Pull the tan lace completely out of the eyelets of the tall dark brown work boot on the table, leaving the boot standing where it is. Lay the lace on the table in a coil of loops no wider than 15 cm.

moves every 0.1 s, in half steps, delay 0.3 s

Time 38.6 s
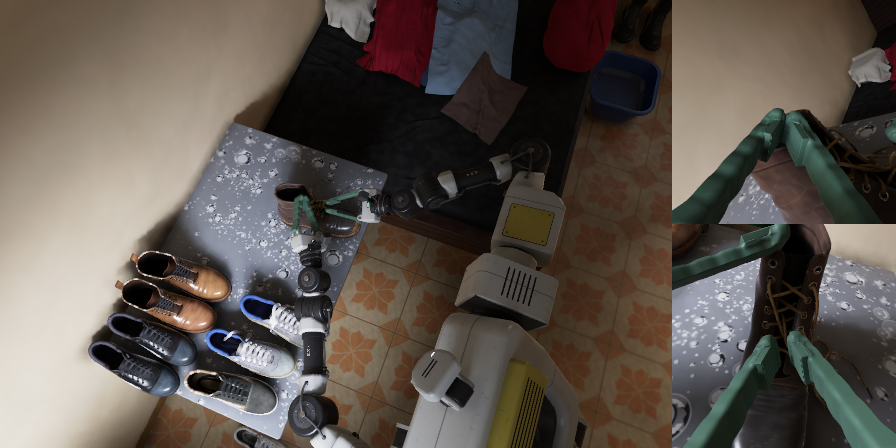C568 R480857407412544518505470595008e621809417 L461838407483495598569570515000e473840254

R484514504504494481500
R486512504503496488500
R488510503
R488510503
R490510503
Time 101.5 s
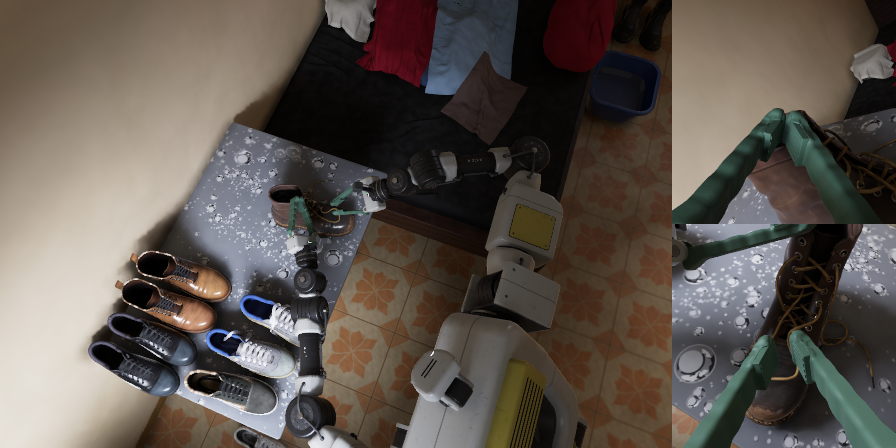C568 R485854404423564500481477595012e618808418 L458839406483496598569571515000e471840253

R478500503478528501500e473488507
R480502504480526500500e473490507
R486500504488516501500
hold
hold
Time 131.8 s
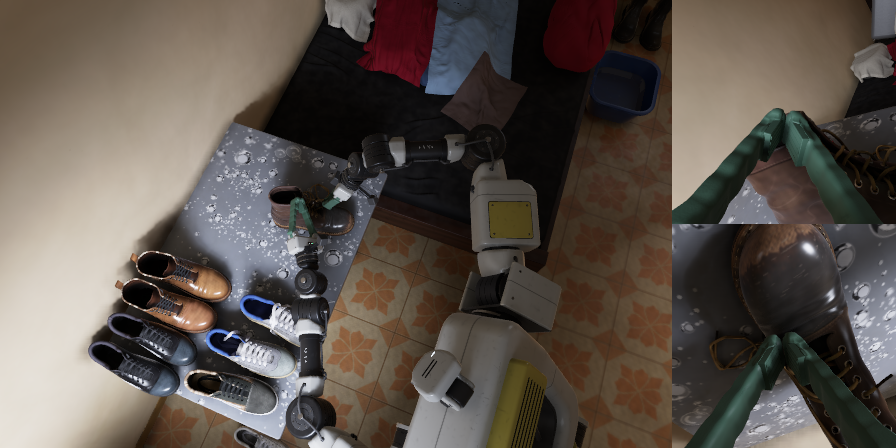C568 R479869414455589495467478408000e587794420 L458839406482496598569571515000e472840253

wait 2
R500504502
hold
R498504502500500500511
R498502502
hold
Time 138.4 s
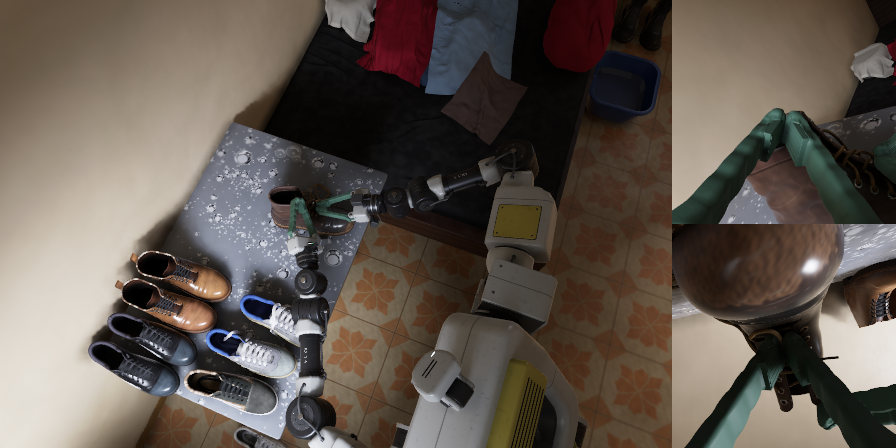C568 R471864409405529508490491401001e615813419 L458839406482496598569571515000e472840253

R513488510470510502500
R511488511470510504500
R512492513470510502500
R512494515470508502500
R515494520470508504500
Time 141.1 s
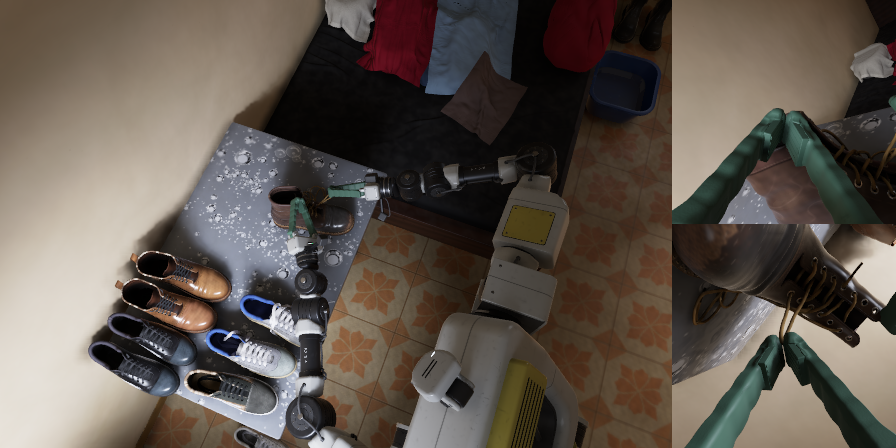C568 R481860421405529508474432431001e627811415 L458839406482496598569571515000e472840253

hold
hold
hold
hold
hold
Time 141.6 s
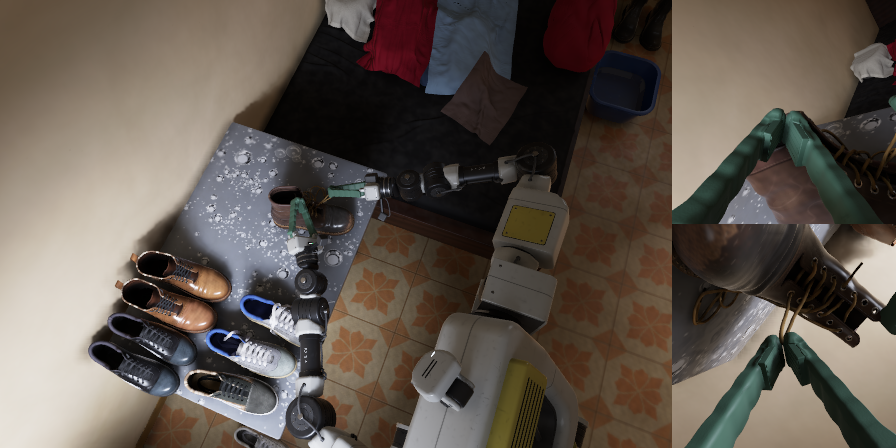C568 R481860421405529508474432431001e627811415 L458839406482496598569571515000e472840253

hold
hold
hold
hold
hold
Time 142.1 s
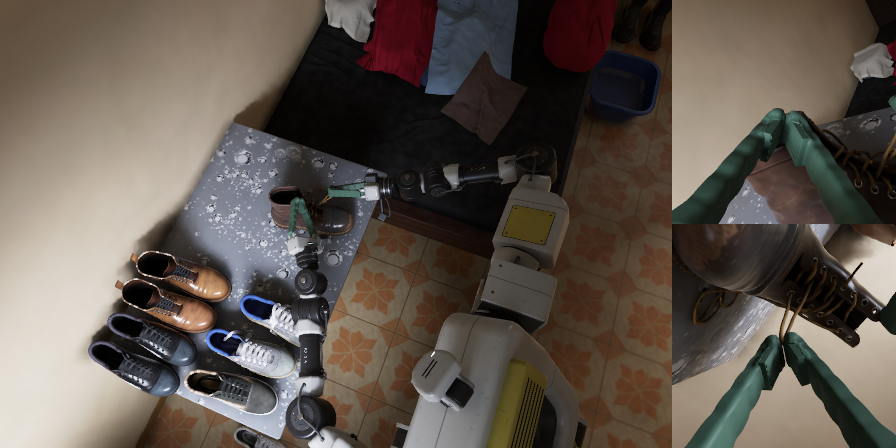C568 R481860421405529508474432431001e627811415 L458839406482496598569571515000e472840253

hold
hold
hold
hold
hold
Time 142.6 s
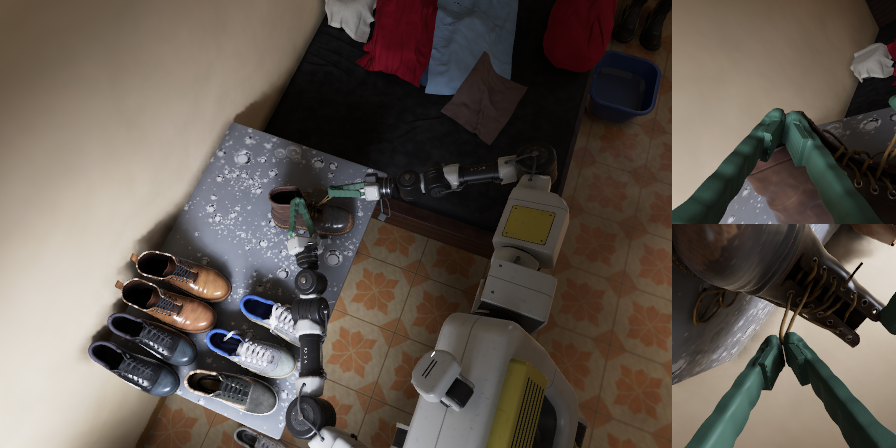C568 R481860421405529508474432431001e627811415 L458839406482496598569571515000e472840253

hold
hold
hold
hold
hold
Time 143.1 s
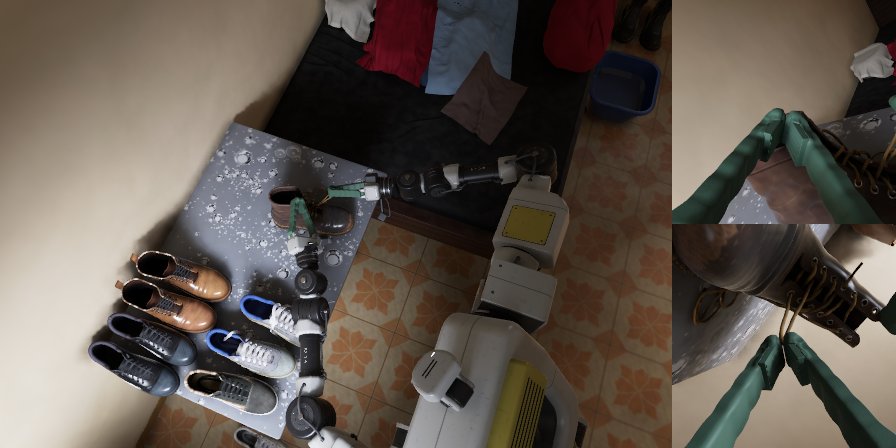C568 R481860421405529508474432431001e627811415 L458839406482496598569571515000e472840253

hold
hold
hold
hold
hold
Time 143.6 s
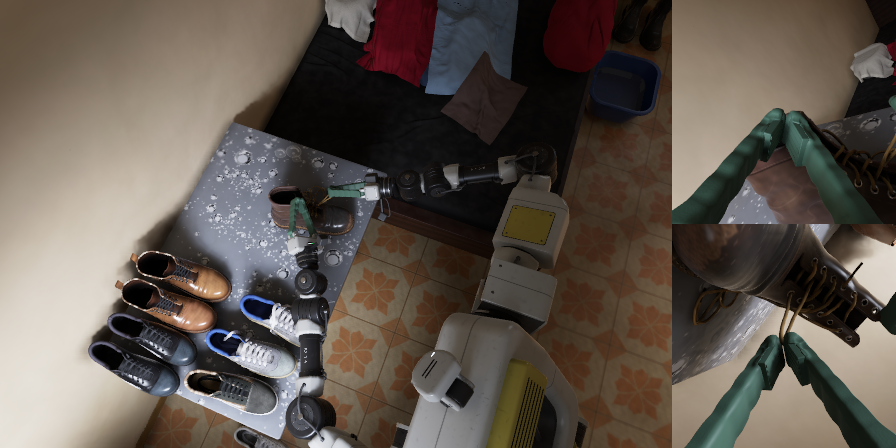C568 R481860421405529508474432431001e627811415 L458839406482496598569571515000e472840253

hold
hold
hold
hold
R499504494514494498500
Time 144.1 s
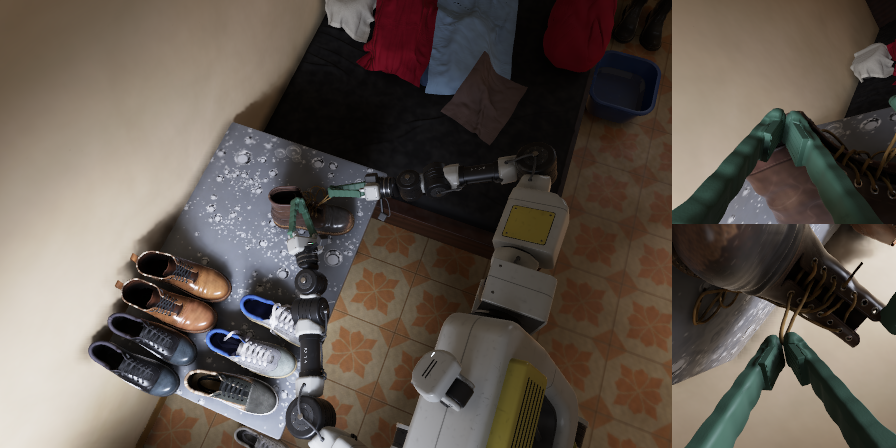C568 R481860421405529508474432431001e627811415 L458839406482496598569571515000e472840253

R500508484528490499500
R500508480534490498500
R500508480536490496500
R500508482536490496500
R500510480534488498500
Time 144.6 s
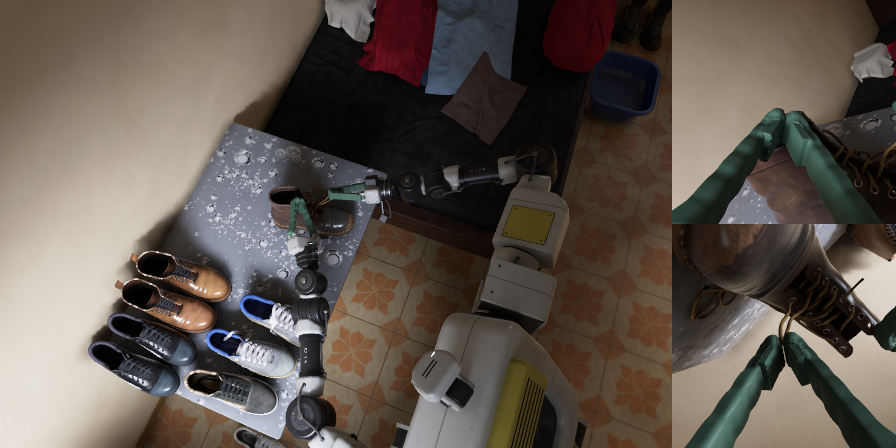C568 R481861419405529508476442422001e627811415 L458839406482496598569571515000e472840253

R500508480534488498500
R500508482536490498500
R500508482536490496500
R500508482532490496511
R499504490520492498500
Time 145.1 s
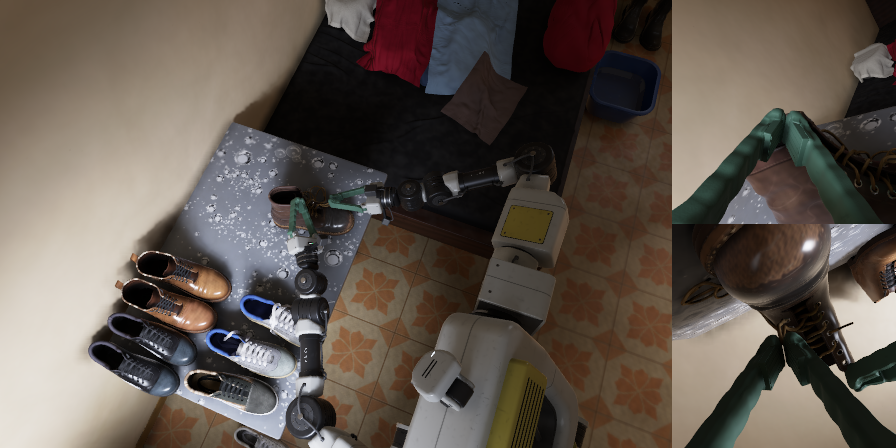C568 R482862413404529508484472405001e627811415 L458840406482496598569571515000e472840253

hold
R500502502500500500500
hold
R498502502
R498498502
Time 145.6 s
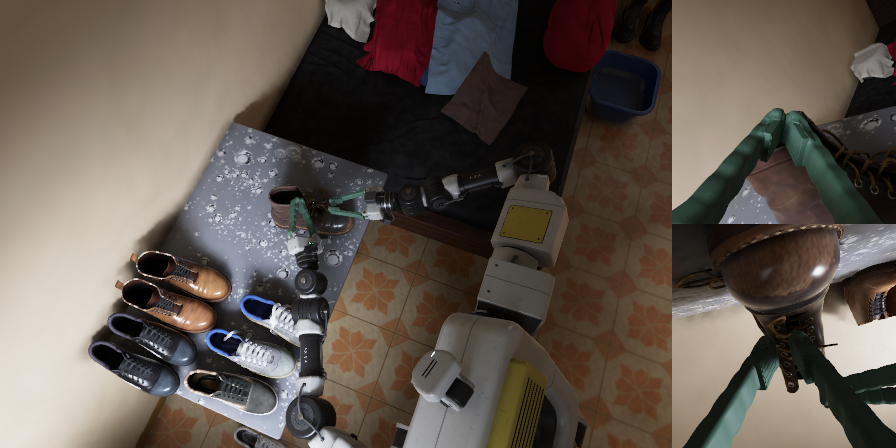C568 R482863410405529508489492401012e626812415 L458840406482496598569571515000e472840253

R500486502
R502474502
R494470499
R483472496500500500503
R475486493500500500503
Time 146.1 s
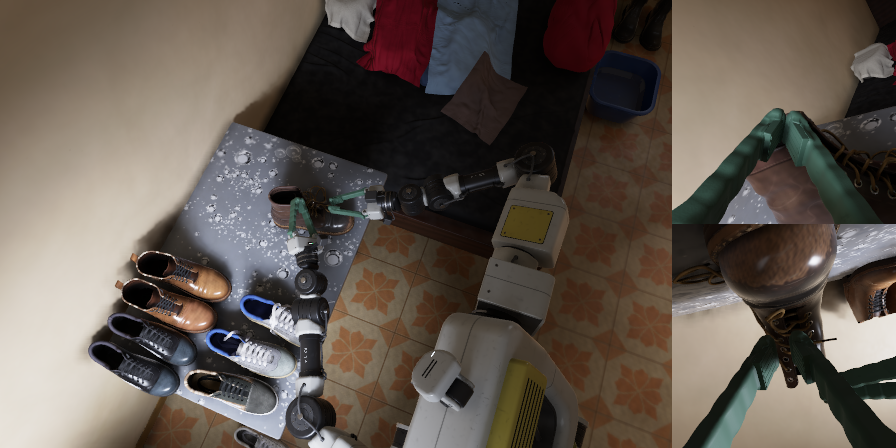C568 R482860410405529508489491401012e627811415 L458839406482496598569571515000e472840253

R471500491500500500503
R479506494500500500495
hold
hold
hold
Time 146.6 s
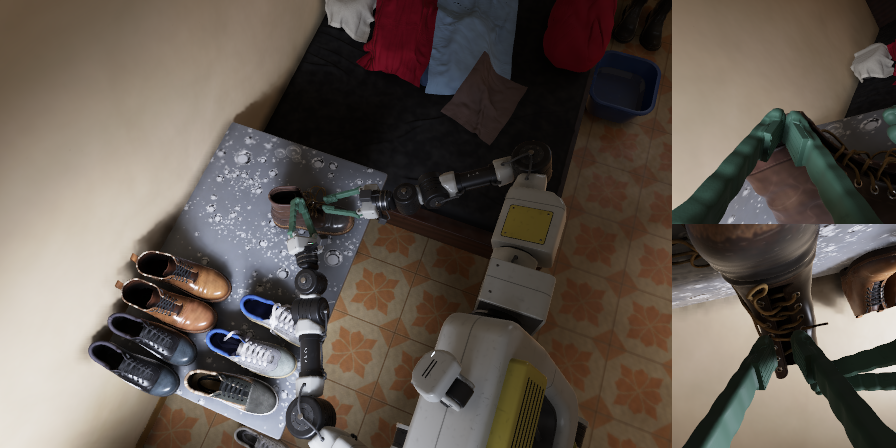C568 R477856408405529508489491401015e624811416 L458840406482496598569571515000e472840253

hold
hold
hold
hold
hold
R497506504512490499500
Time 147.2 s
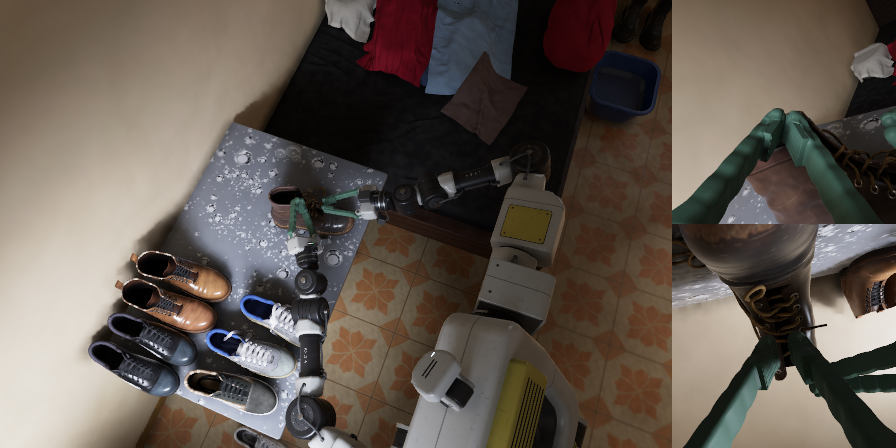C568 R477856408405529508489492401009e623811416 L458840406482496598569571515000e472840253

R495508505524482499500
R495510505530478498500
R496510502530478498500
R496510502530478500500
R497508504528478501500
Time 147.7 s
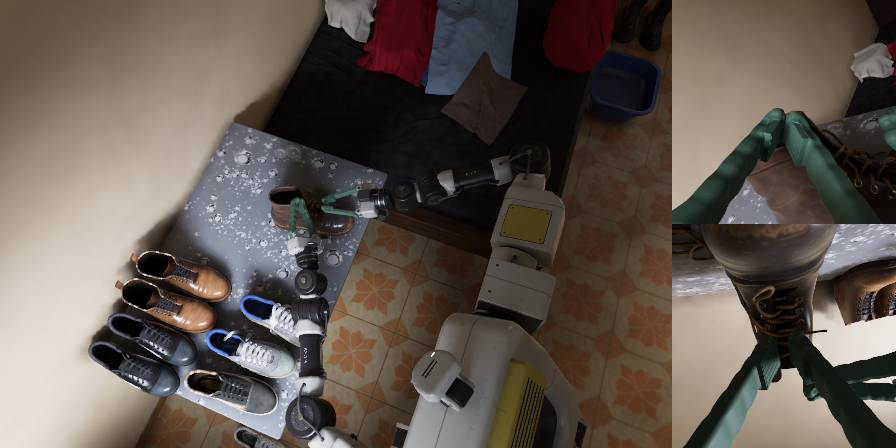C568 R476857408404528503498503400009e623811416 L458840406482496598569571515000e472840253

R497508504528478499500
R495510505530480498500
R494510503530480498500
R496510502530478498500
R497510504530478498500
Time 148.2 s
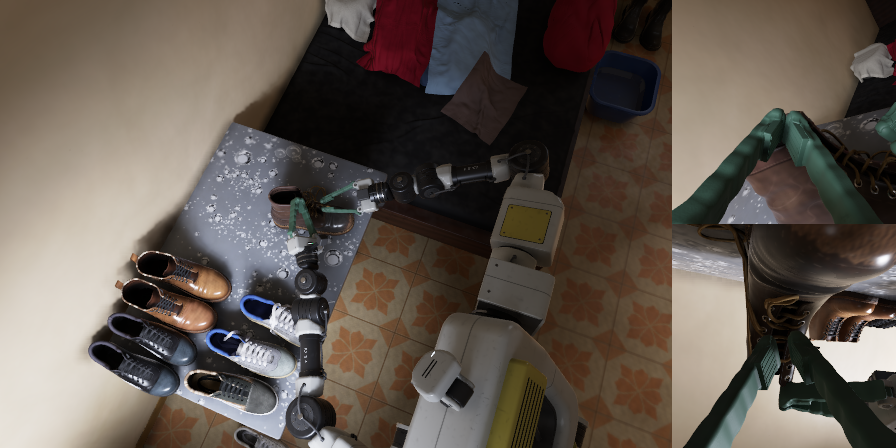C568 R476858409405530492518531407009e622811417 L458840406482496598569571515000e472840253

R497510504528478499500
R497510504528478499500
R494510503528480499500
R490510501524484499500
R486510502516488500500
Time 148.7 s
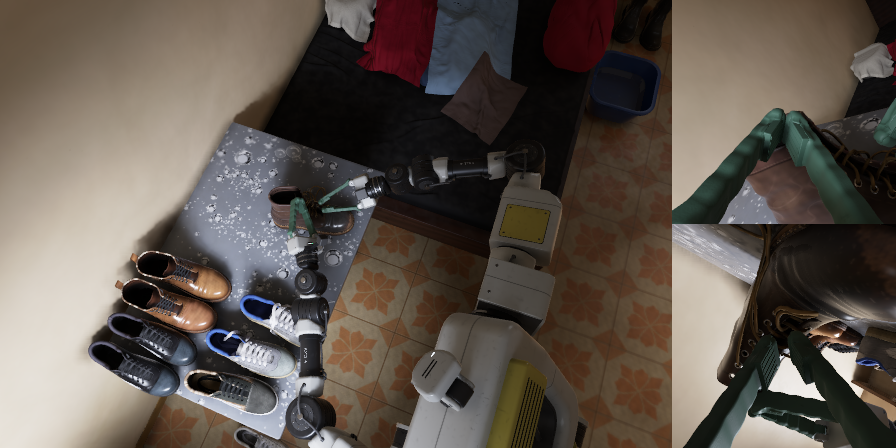C568 R475861409408534481536555424009e620811417 L458840406482496598569571515000e472840253

R484512498508494499500
R482512498
R486508500
R494504501500500500500
hold
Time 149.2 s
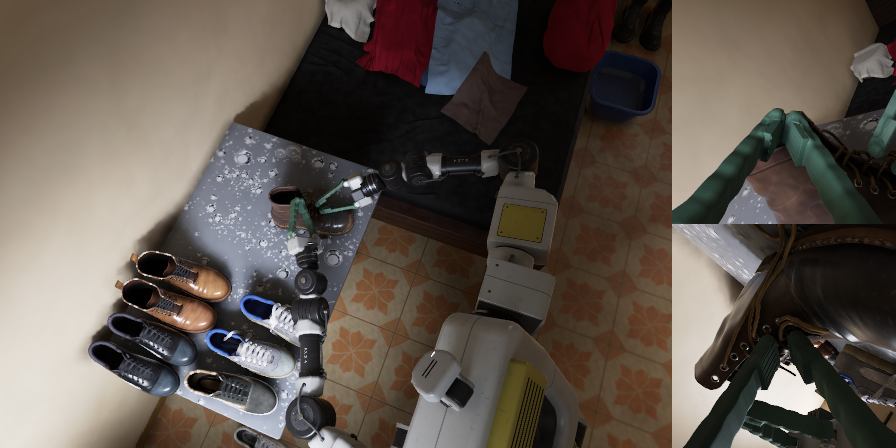C568 R472863408410538477544566439009e615812419 L458840406482496598569571515000e472840253

hold
hold
hold
hold
R500502504
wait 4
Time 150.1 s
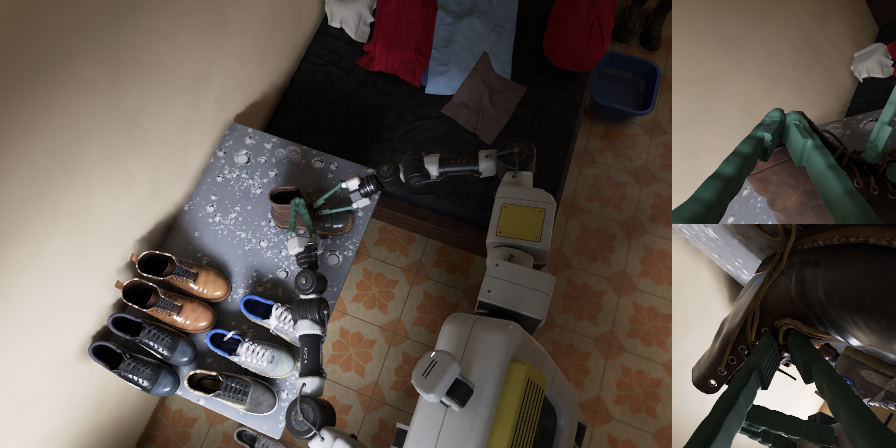C568 R471863408410538477544566439009e614812419 L458840406482496598569571515000e472840253

R498504502500500500490
hold
hold
hold
hold
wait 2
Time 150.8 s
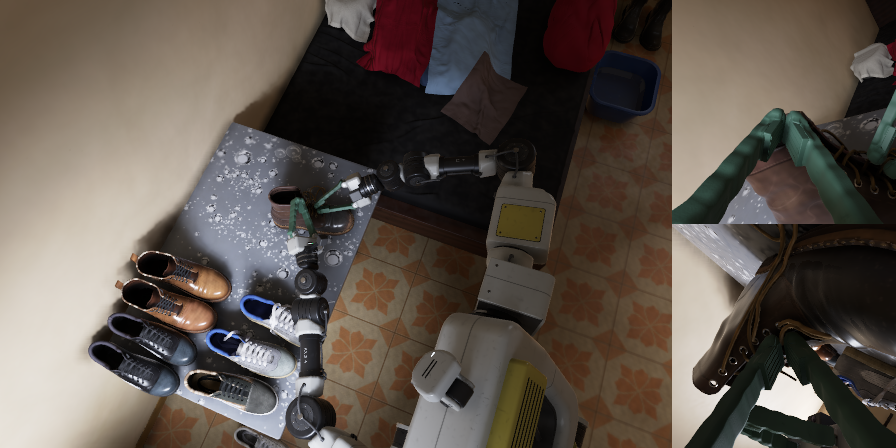C568 R471864409410538477544566439001e614812419 L458840406482496598569571515000e472840253

hold
hold
hold
hold
R513492505
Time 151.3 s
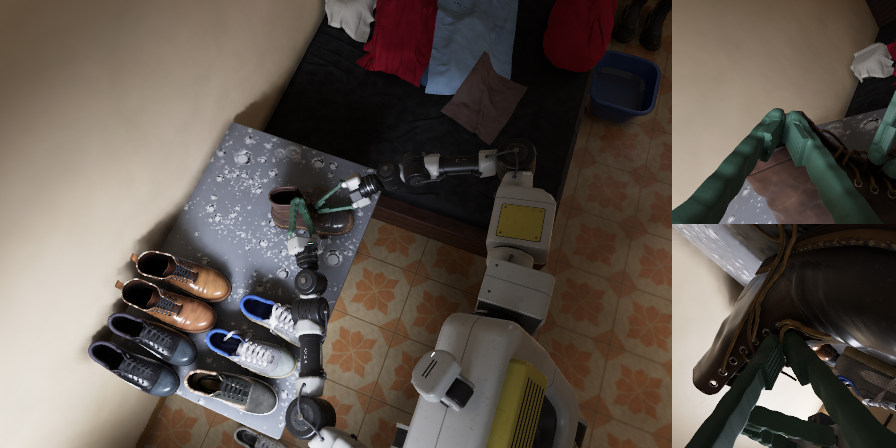C568 R471864409410538477544566439001e614812419 L458840406482496598569571515000e472840253

R527480509
R538476514
R542482517
R547490522
R552498530
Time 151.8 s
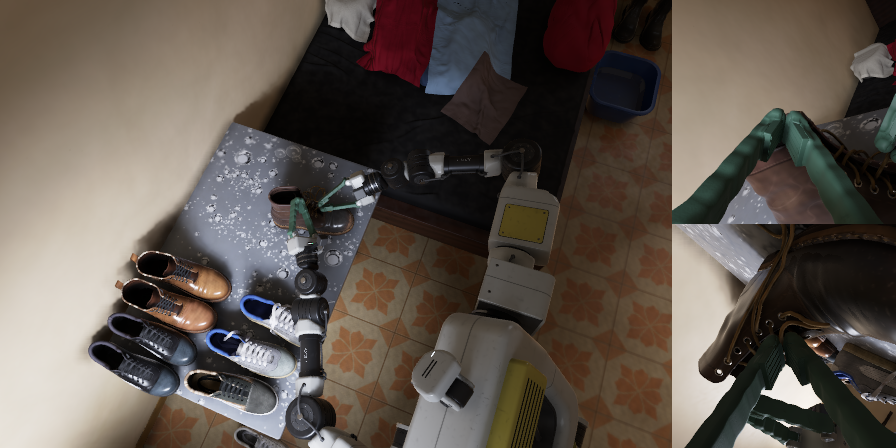C568 R475860409410538477543566439001e617811418 L458840406482496598569571515000e472840253

R554502532
R552504532
R546504531
R539504525498500498500
R521506508490506497500
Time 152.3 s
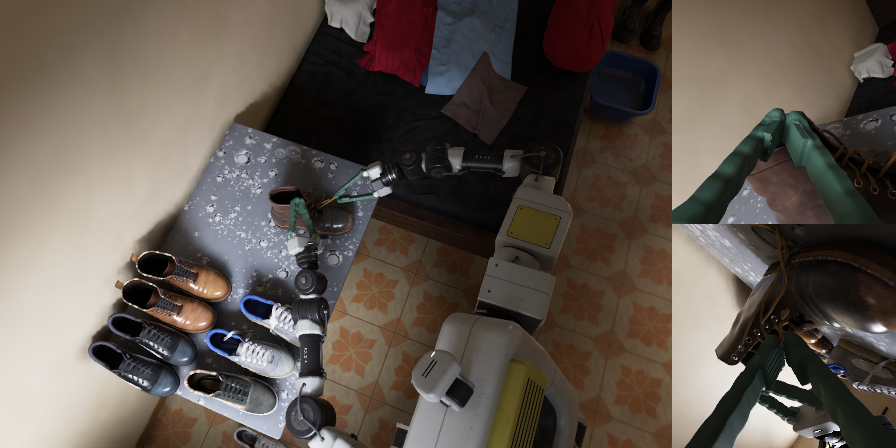C568 R488858416410538477543566439001e629809414 L458840406482496598569571515000e472840253

R505510493481514494500
R496514484477520493500
R494512485475520493500
R494512485475520493500
R496512484477518493500
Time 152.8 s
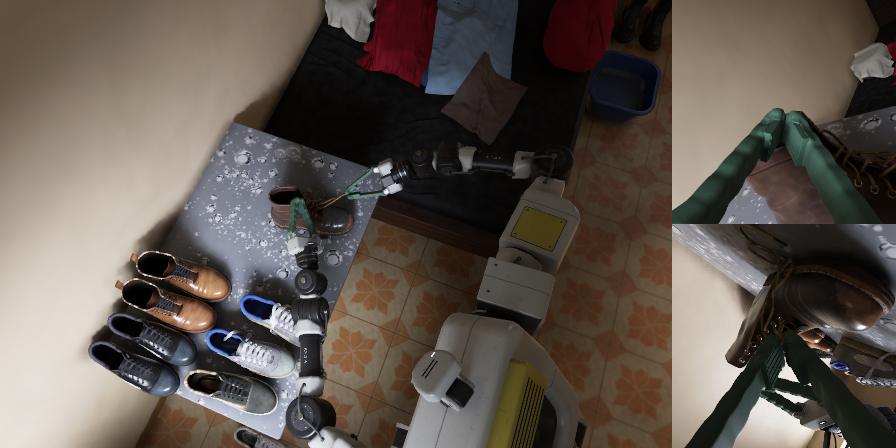C568 R495860418410539480541559430001e636808411 L458840406482496598569571515000e472840253

R496512482477518493500
R496514484477520493500e502508500
R496514484477520493500
R496510484475518493500
R496512484475518493500
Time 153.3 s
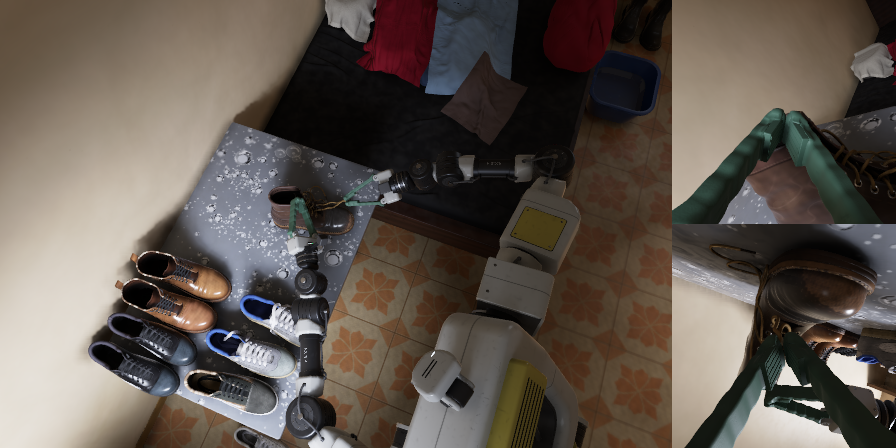C568 R494862413410541487530538413001e637808411 L458840406482496598569571515000e472840253

R496512484479518494511
R497510490487510495500
hold
hold
R498502502500500500500
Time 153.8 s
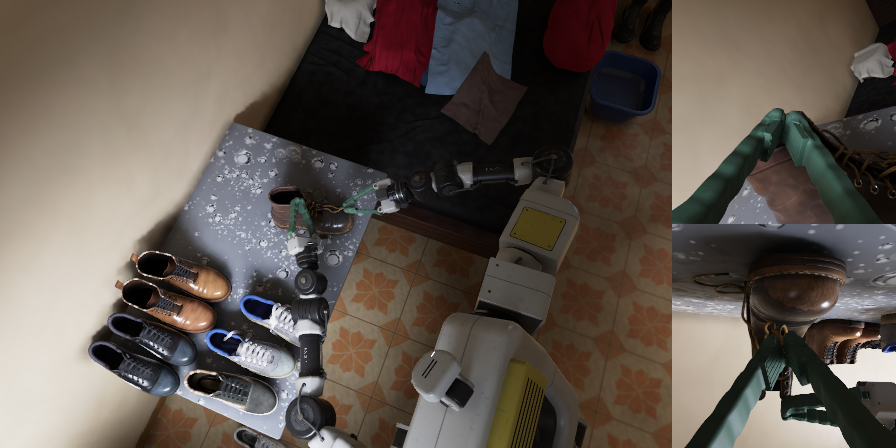C568 R493865408410544494515518403001e636809411 L458840406482496598569571515000e472840253

hold
hold
R500500502
R500496502
R500476502
R494458501500500500503
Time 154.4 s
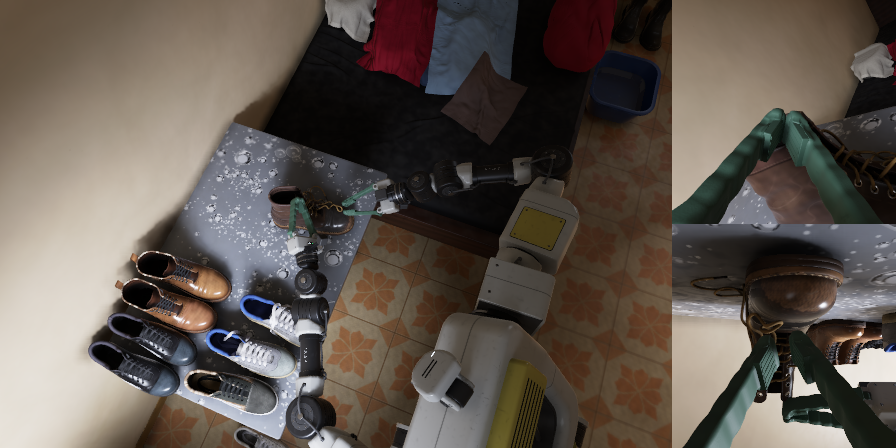C568 R493865408411545494515517403012e636809411 L458840406482496598569571515000e472840253

R472464501500500500503
R446484503500500500503
R434504504498500500495
R440516503
R464512504
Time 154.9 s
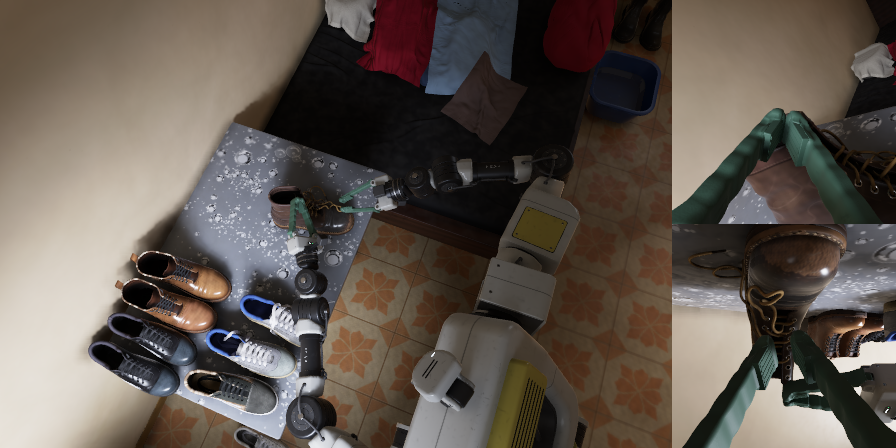C568 R490857408411544494515517403015e635808411 L458839406482496598569571515000e472840253

R488506503
hold
L502520502
hold
R498504500
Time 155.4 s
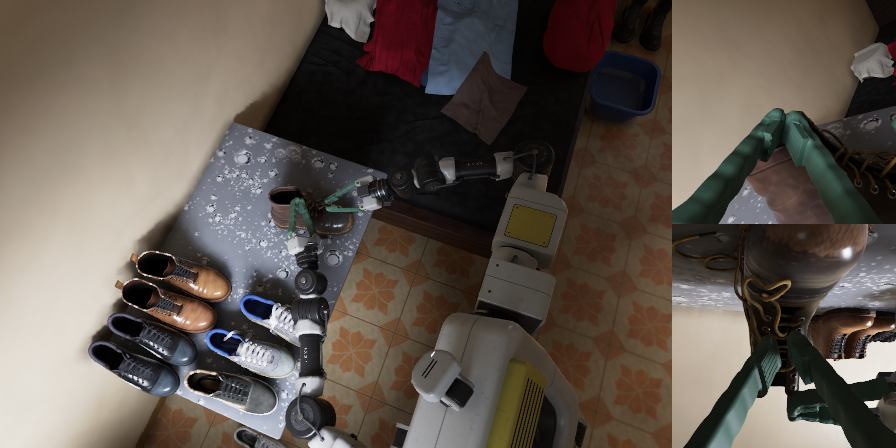C568 R480859409411544493515517403008e624810416 L458839406482496598569571515000e472840253

hold
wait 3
R496500500511494495500
R492502499521488489500
R488502497525484489500
R490502499525484489500
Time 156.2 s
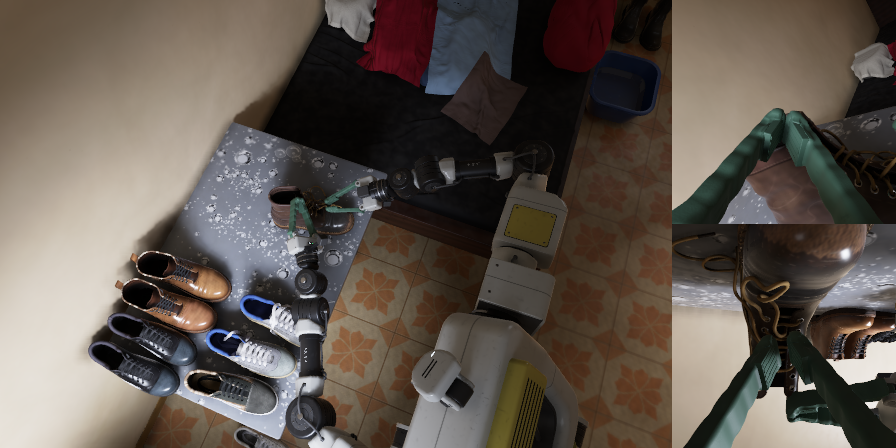C568 R480860409411544494515517403008e624810416 L458839406482496598569571515000e472840253

R490502497525484489500
R490502497525484489500
R488504497523484489500
R486506500519488492500
R484512498511494495500
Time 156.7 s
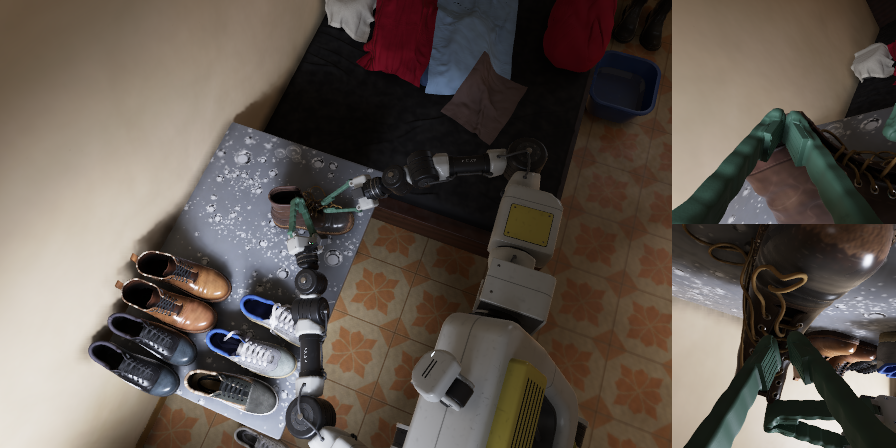C568 R477859408416554493530535411008e618810418 L458839406482496598569571515000e472840253

R482516500504498498500
R480516500
R482516500e482496504
R488510499
hold
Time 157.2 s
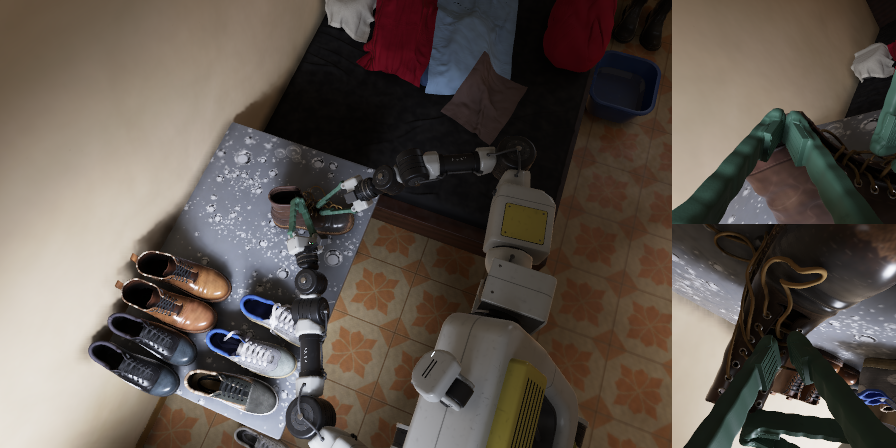C568 R473861407420560493540545420008e610810420 L458839406482496598569571515000e472840253

hold
hold
R500502502500500500492
hold
hold
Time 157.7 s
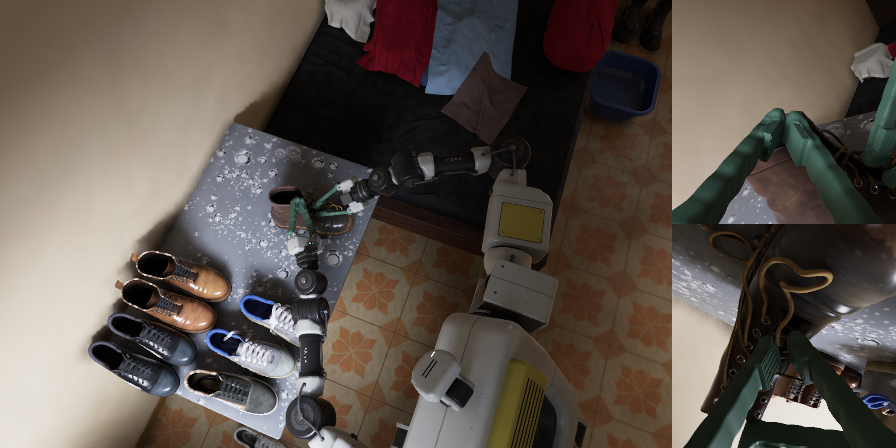C568 R471863406420560493540545420008e608809420 L458839406482496598569571515000e472840253

hold
hold
hold
R517490504500500500510
R535478506
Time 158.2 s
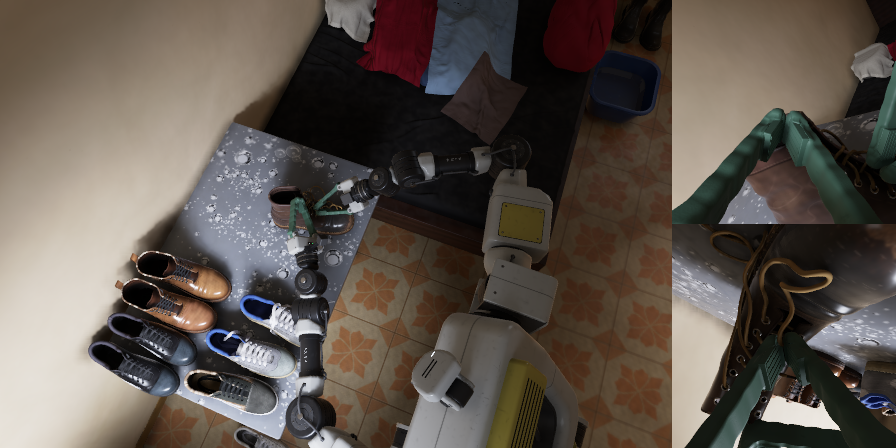C568 R471863406420560493540545420001e608809420 L458839406482496598569571515000e472840253

R547470508
R552470512498500500493
R560476517494504499500
R552482516492506499500
R528494511
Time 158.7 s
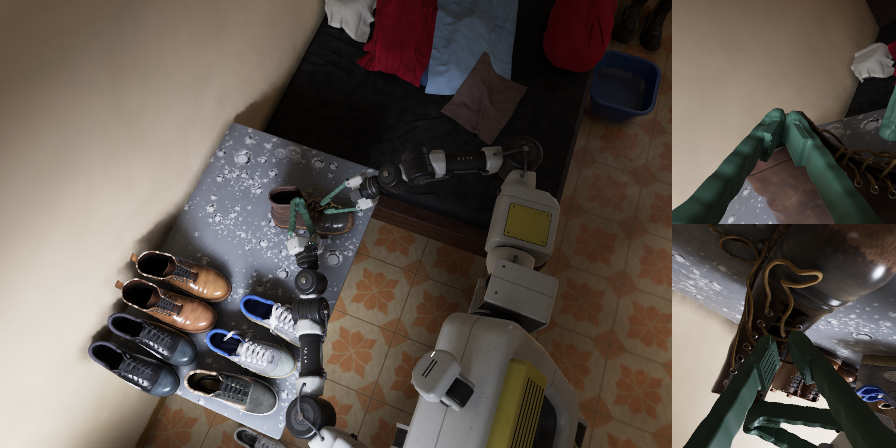C568 R479858408420559493540545420011e615809419 L458839406482496598569571515000e472840253

hold
R496504500500500500500
hold
R498502502
hold
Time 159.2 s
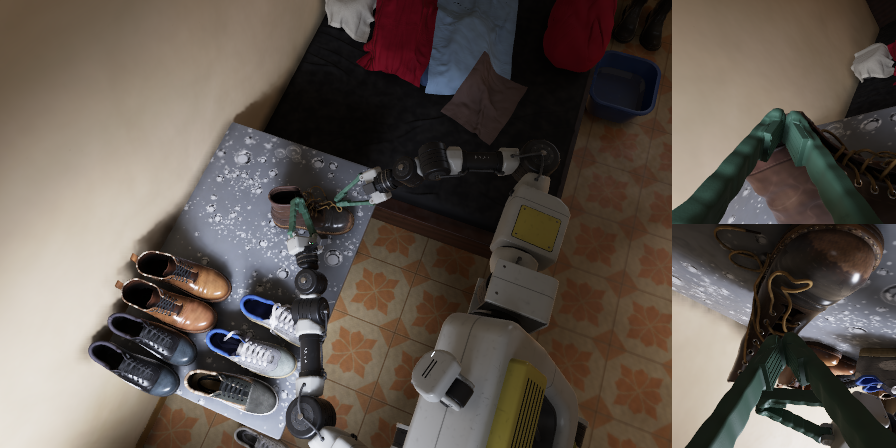C568 R488854410420559493538542418000e625808416 L458839406482496598569571515000e472840253

hold
L498502502500500500500
hold
hold
hold
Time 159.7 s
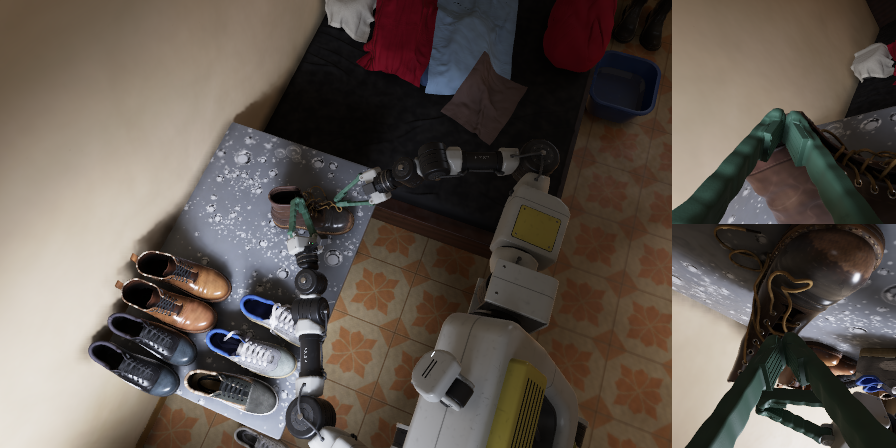C568 R488855410420559494538542418000e625808416 L458839406482496598569571515000e472840253

hold
hold
R482508498504498502512
R463514494508496501500
R455520491510496501500
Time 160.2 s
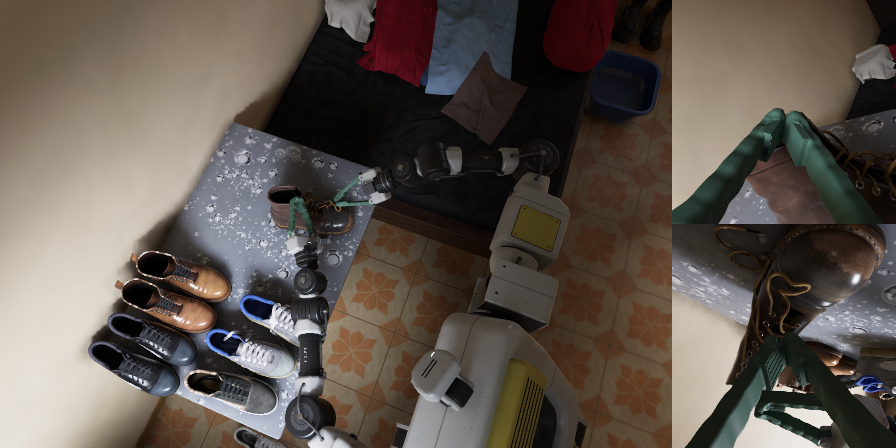C568 R487855410420559494538542418000e625808416 L458838406482496598569571516000e471839253

R457518493510496501500
R466518498506498501500
R474518499
R478518499
R480514500
